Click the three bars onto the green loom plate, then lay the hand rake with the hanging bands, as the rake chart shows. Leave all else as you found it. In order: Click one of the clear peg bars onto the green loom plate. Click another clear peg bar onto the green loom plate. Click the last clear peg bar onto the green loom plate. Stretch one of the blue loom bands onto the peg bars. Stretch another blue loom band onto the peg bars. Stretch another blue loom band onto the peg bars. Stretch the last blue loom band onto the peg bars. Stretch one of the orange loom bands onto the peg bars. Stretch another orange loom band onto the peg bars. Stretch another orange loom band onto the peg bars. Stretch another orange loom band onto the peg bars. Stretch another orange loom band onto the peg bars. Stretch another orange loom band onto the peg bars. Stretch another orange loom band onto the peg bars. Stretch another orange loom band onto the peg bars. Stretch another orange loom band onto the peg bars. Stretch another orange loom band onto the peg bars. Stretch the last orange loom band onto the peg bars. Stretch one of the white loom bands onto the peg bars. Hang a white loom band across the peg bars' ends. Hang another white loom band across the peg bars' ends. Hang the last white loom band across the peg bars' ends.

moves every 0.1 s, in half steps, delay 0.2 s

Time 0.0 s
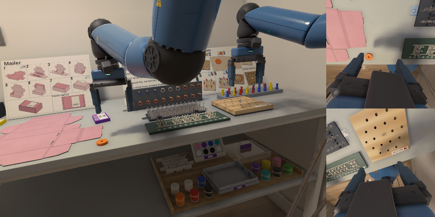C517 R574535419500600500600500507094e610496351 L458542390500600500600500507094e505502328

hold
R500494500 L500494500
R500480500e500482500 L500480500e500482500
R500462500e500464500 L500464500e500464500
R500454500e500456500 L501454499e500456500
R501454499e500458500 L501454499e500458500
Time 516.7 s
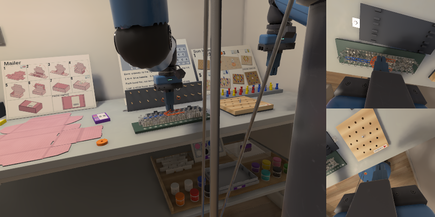C517 R594526413501599514600500498002e598495329 L502553415500600501596500529001e492495335

L506500492500510500500
L506500495500520500500
L504500496500534500500
L506500497500550500500
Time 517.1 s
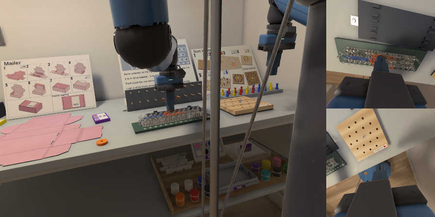C517 R594526413501599514600500498002e598495329 L503553414499600500597501523001e492495335

L509500498500564500500
L510500496499572499500
L510500496499572499500
L509500498500572500500
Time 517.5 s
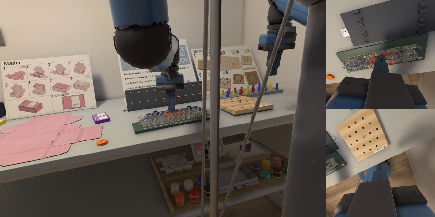C517 R594526413501599514600500498002e598495329 L504553413499600500598501482001e492495334

L507500496500572500500
L507500493500572500500
L507500493500572500500
L506500492500572500500
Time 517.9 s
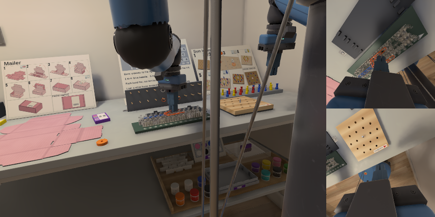C517 R594526413501599514600500498002e598495329 L506553413499600500574500433001e492495334

L505500490499572499500
L502500490499572499500
L502500490500570500500
L500500492501562499500
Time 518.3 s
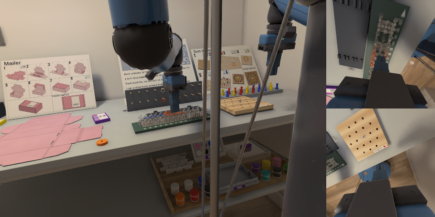C517 R594526413501599514600500498002e598495329 L507553411500600500527500404001e492495332

L499500493499550496500
L500498494498530489500
L500498497498512483500
L500498500497504481500
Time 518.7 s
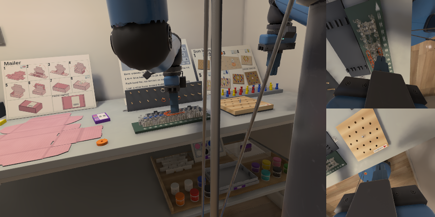C517 R594526413501599514600500498002e598495329 L507553409502600499484500401001e492495331

L500498500495502480500
L500498500495500480500
L500498500497502479500
L500498500497502479500
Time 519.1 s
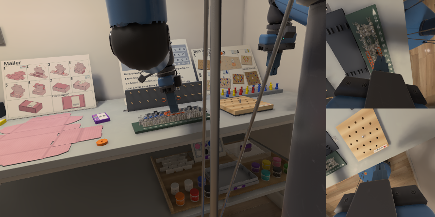C517 R594526413501599514600500498002e598495329 L507552409517598496480500402001e491495331

L500498500495502480500
L500500500497502481500
L500500497497502481500
L500498497495502480500
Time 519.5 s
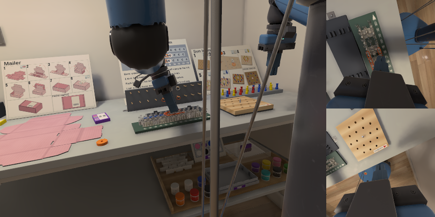C517 R594526413501599514600500498002e598495329 L507552409532594493479500402001e491495333

L500498500497502481500
L499498499498500486500
L499500493498500491500
L499500490
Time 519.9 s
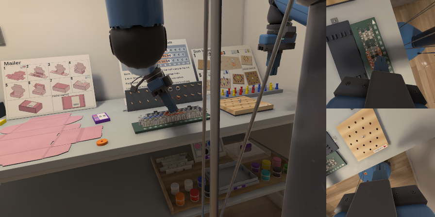C517 R594526413501599514600500498002e598495329 L506552409545589490477500403001e490495336

L499500490
hold
hold
hold
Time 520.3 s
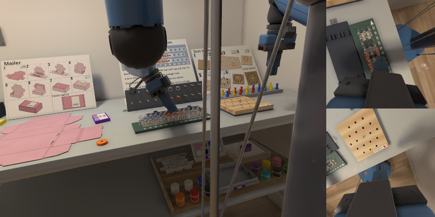C517 R594526413501599514600500498002e598495329 L506552408547588489478500403001e490495335

L500500497500500500507
hold
hold
hold
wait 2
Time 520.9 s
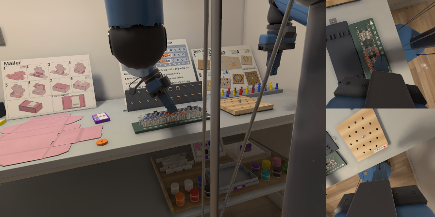C517 R594526413501599514600500498002e598495329 L506552407547588489478500403001e490495335

L503500503
L503498506
L502498509
L502498509
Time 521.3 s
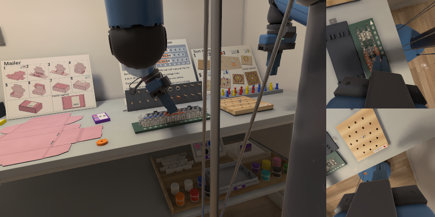C517 R594526413501599514600500498002e598495329 L506552408547588489478500403005e490495335

L503496506
L503494503
L504494502503506503500
L503496500507518510500
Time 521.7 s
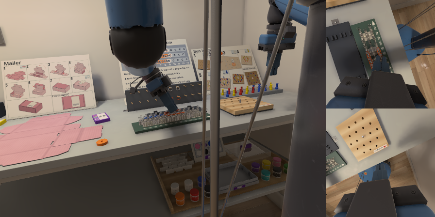C517 R594526413501599514600500498002e598495329 L506552409547588489478500403005e490495336

L500500497508530517500
L502502496509540522500
L502498496508538520500
L500494497504526513500
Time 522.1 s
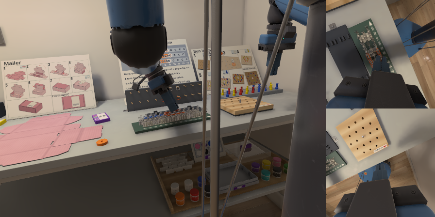C517 R594526413501599514600500498002e598495329 L507551409539591487465502406005e490495337

L497494500503502503500
L496496501505472490500
L491498502505452482500
L490498504504442475500
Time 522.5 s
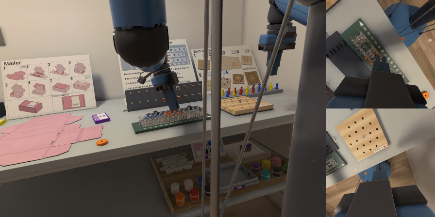C517 R594526413501599514600500498002e598495329 L507550409527595485449501414005e491495337

L490498507501438469500
L488498508496440466500
L487498507493444466500
L487498507494452467500
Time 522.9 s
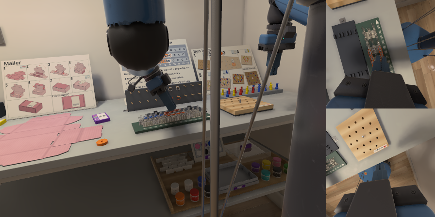C517 R594526413501599514600500498002e598495329 L505550410547588503490509401005e490495329

L490500504495466474500
L496506501496482487500
L500512500
L500514500
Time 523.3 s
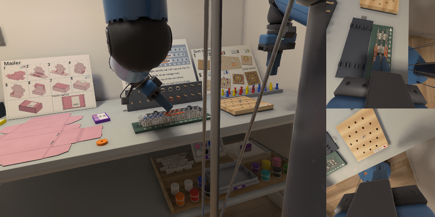C517 R594526413501599514600500498002e598495329 L502550411563575519527502404005e491495325

L500512500500500500500
hold
L500498500
L500490500
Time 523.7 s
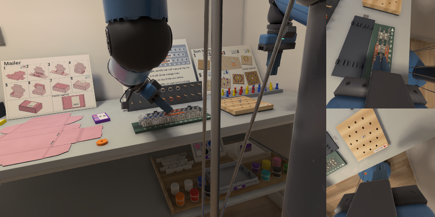C517 R594526413501599514600500498002e598495329 L502552411564574520529500404005e491495325

L500482500
L500480500
L500484500
hold
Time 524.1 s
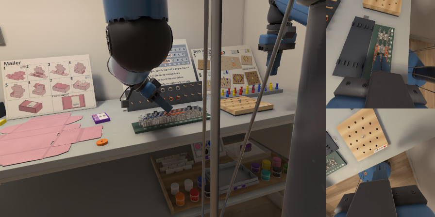C517 R594526413501599514600500498002e598495329 L502550411564574520529500404005e491495325

hold
hold
L503480506501500504495
L508464517504498510500
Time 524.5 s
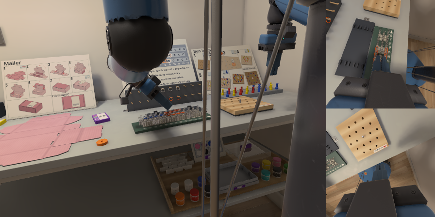C517 R594526413501599514600500498002e598495329 L502548411564575520529500404005e492495325

L520472542510496526500
L531486566518492540500
L536492581522490548500
L538496585523490552500
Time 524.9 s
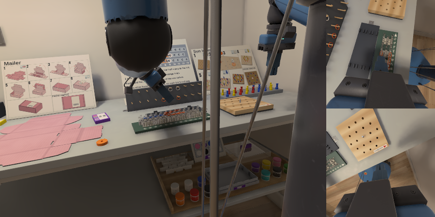C517 R594526413501599514600500498002e598495329 L504543416555580524530507405000e491495324

L537496588525492553500
L537498588523492552500
L536498586523490552500
L535498588523490552512
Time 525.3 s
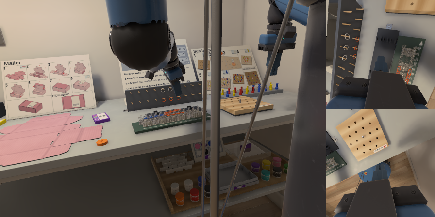C517 R594526413501599514600500498002e598495329 L514542437516589543527538412000e492495331

L530502586523490549500
L525506577520492542500
L513514561513496529500
L498524545506498516500
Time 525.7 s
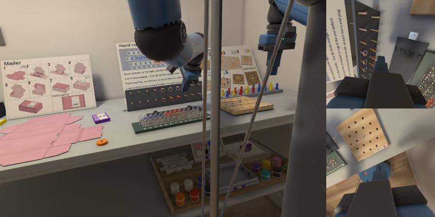C517 R594526413501599514600500498002e598495329 L522542455480579558515561422000e499493346

L489530532
L486528523
L490516512
hold
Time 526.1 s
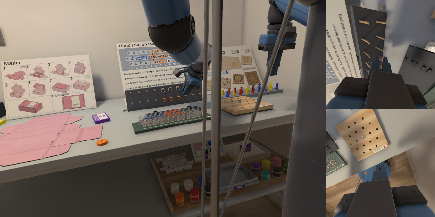C517 R594526413501599514600500498002e598495329 L522548465471574561509566425012e506489357

hold
hold
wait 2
L498506507
L497514511
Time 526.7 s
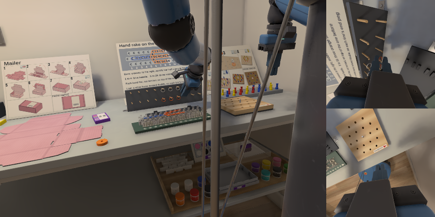C517 R594526413501599514600500498002e598495329 L521549466471574561509566425012e506488359

L497516514
L495516513
L495512513
L495510507
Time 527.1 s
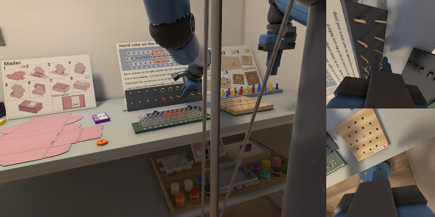C517 R594526413501599514600500498002e598495329 L520552468471574561509566425012e506487362

L494510508
L493512510500500500497
hold
L491510508
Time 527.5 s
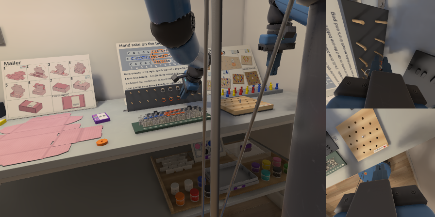C517 R594526413501599514600500498002e598495329 L520553470472573562509566425012e507486363

L493508507500498500500
hold
L493508504
hold
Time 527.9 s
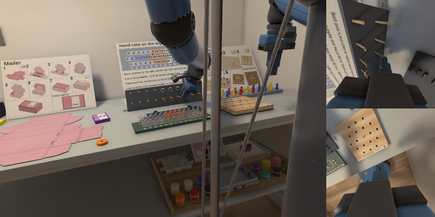C517 R594526413501599514600500498002e598495329 L520553470472573562509566426011e507486364

hold
L493506504499498501496
L493506501
hold
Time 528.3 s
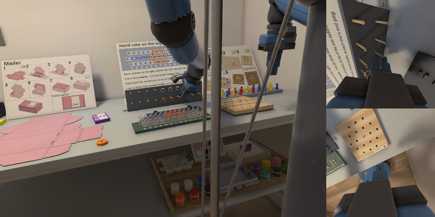C517 R594526413501599514600500498002e598495329 L520553470472573562509567426009e507485364

hold
hold
hold
hold
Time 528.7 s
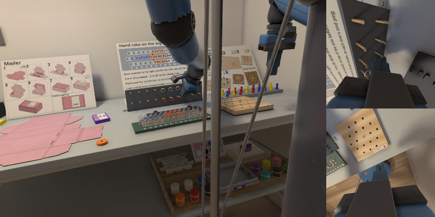C517 R594526413501599514600500498002e598495329 L520554471471573562509567426005e507485364

L506504495499502499497
L505504493
hold
L503500497500500500509
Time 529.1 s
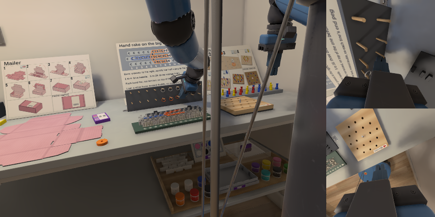C517 R594526413501599514600500498002e598495329 L519554471471573562510567426002e507485365

L501500499
hold
hold
L500498500500500500497
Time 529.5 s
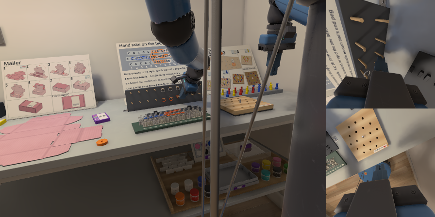C517 R594526413501599514600500498002e598495329 L519554471471573562510566426000e507485365

L500498503
L500498503
L500498500500500500509
hold
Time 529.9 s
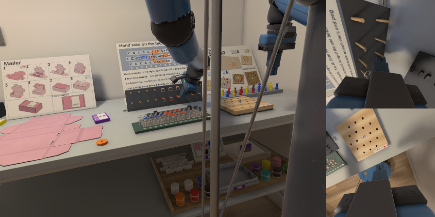C517 R594526413501599514600500498002e598495329 L519554471471573562510566426001e507485365

hold
hold
hold
hold
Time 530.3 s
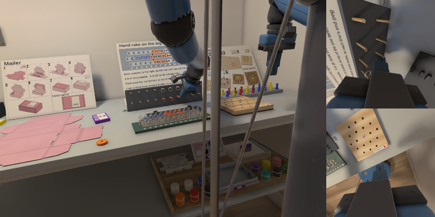C517 R594526413501599514600500498002e598495329 L519554471471573562510566426001e507485365

hold
L500498500
L500496497
L500494497
L500494497
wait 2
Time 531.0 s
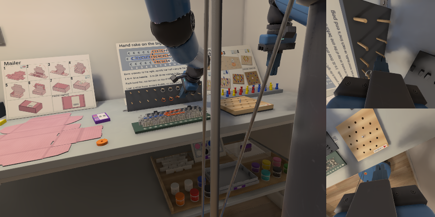C517 R594526413501599514600500498002e598495329 L519553471471573562510566426001e507485364

hold
L502496493
L505496485
L506500480
L505500479499500501500
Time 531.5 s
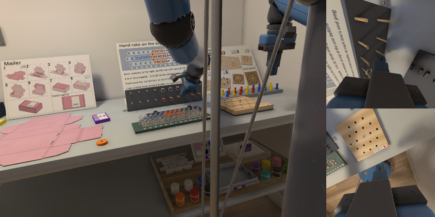C517 R594526413501599514600500498002e598495329 L519552470471573562510566426001e507486363

L504498480494502500500
L504500480489506500500
L501500480477512499500
L498500480466518499500
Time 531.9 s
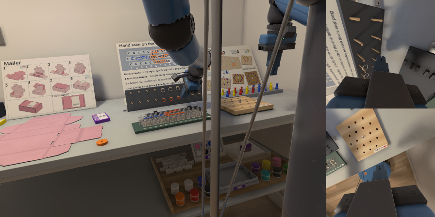C517 R594526413501599514600500498002e598495329 L521552465472575560509564424001e506488360

L495494486459522497500
L492486491456526494500
L489478500455530492500
L503514486497502500500
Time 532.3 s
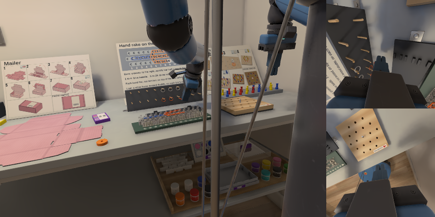C517 R594526413500599514600500498002e598495329 L521554458480589541497541409001e505488360

L504522480496502501500
hold
hold
hold
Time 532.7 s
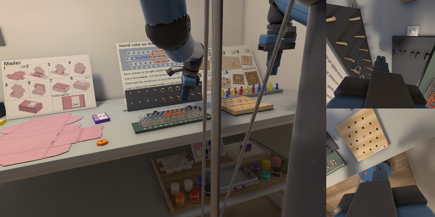C517 R594526413501599514600500498002e598495329 L520554459481590540496540408001e504487362

hold
hold
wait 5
L499496499493504498500
L497492500485510498500
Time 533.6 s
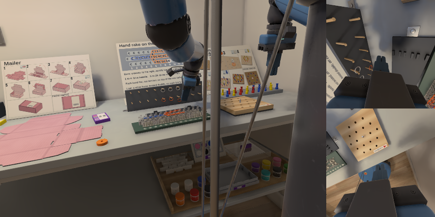C517 R594526413501599514600500498002e598495329 L520554459481590540496540408001e504487362

L496490501483512496500
L496488504483512496500
L496488501482512495500
L496486504480512494500
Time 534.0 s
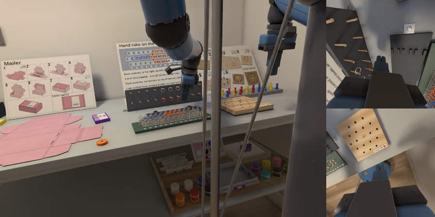C517 R594526413501599514600500498002e598495329 L520553458484593533491532406001e504486364

L495492494472520490500
L492492491468524489500
L492494483469522487500
L491494481475518488500
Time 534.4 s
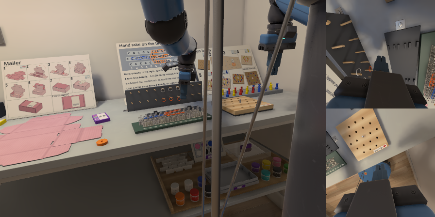C517 R594526412500599514600500498002e598495329 L519551457492598518481516403001e503483370

L491500473483510491500
L488498473492504494500
L490498471497502494500
L491496470499500496500
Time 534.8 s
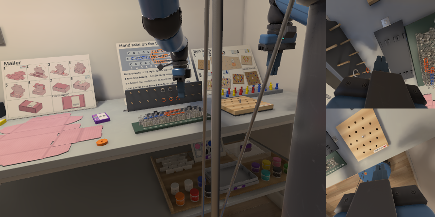C517 R594526413501599514600500498002e598495329 L517550453502600500469500405001e501480375

L491496470499500496500
L493496471497500494500
L493498474497500494500
L493498474499500496500
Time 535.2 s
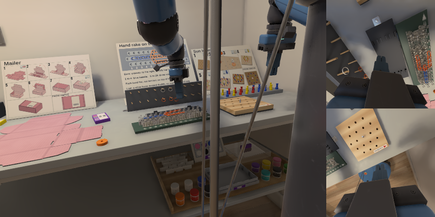C517 R594526413501599514600500498002e598495330 L515549446505600498468500405001e498484369

L491496473499500496500
L490496471497500494500
L491496473497500494500
L491496473499500496500
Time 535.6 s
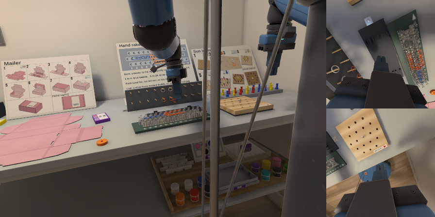C517 R594526413501599514600500498002e598495329 L513549441509600497468500405001e496487363

L491496473499500496500
L493496474497500494500
L491496473497500494500
L491496473499500496500
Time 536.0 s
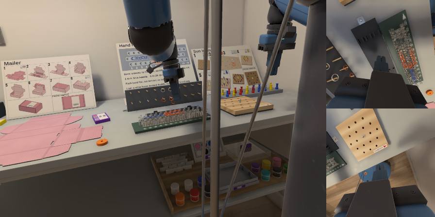C517 R594526413501599514600500498002e598495329 L511548434513599496468500405001e495490357

L491496473499500496500
L491496473497500494500
L491496473
L491496473499500496500
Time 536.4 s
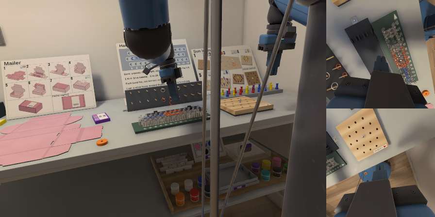C517 R594526413501599514600500498002e598495329 L509547429517598495468501405001e493492352

L491498473497500494500
L491496473497500494500
L493496474499496496500
L492496477499490499500
